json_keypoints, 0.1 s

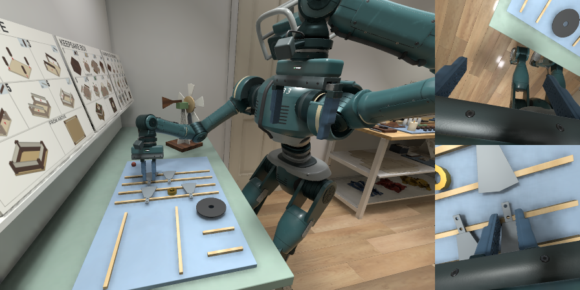R 557 -146 821, 8 24 -97, 95 -30 1, 22. L 332 301 1115, 0 -1 -100, 0 -100 1, 110. Base. Camera 665 569 1209, -46 -82 -34, -88 48 4
{"right": {"points": [546.7, -175.0, 937.4, 536.4, -139.7, 821.2, 576.8, -152.4, 821.5]}, "left": {"points": [331.5, 302.1, 1235.4, 331.8, 236.3, 1115.8, 331.3, 366.3, 1114.9]}, "base": [0.0, 0.0, 0.000]}

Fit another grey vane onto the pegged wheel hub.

{"right": {"points": [547.4, -173.2, 930.3, 537.2, -137.7, 814.1, 577.6, -150.4, 814.4]}, "left": {"points": [331.5, 302.1, 1235.4, 331.7, 236.2, 1115.9, 331.3, 366.2, 1115.0]}}
